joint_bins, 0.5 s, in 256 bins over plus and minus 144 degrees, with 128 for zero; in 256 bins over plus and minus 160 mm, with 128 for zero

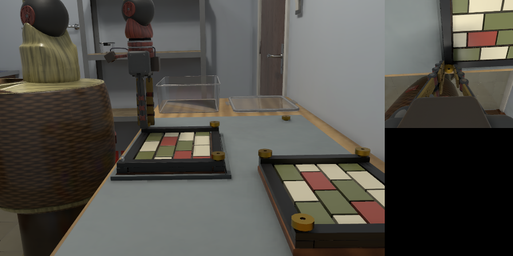R joints 42 -6 42 124 0 19 -23, 269 -214 68, 0 0 -100, -32 -95 0, 24. Torso joints 255. Camera 140 -1132 268, 26 93 -24, 96 -28 -3

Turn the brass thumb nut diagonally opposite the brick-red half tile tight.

128 128 128 128 128 128 181 25 128
